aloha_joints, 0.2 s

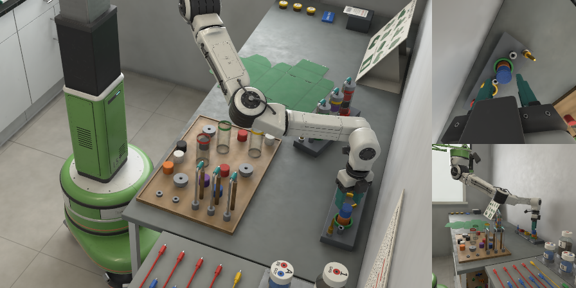R joints 48 64 -86 71 64 -85 70, 921 -186 922, 0 0 -100, -72 -69 0, 52. Torso joints 550. Base. Camera 931 -1434 2121, -26 71 -65, 92 38 6
[0.838, 1.118, -1.503, 1.238, 1.120, -1.484, 1.214, 0.55, 0.550, 0.000, 0.000, 0.000]

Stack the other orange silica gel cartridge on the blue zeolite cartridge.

[0.929, 1.156, -1.534, 1.486, 1.154, -1.568, 1.207, 0.55, 0.549, 0.000, 0.000, 0.000]
